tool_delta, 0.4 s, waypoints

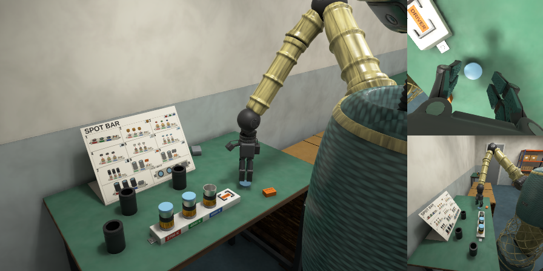R 167 638 1052, 0 100 1, 10 -1 99, 66. Base. Camera 1496, 0 41 91, 100 0 0

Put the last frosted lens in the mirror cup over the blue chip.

R499495536 B500500500
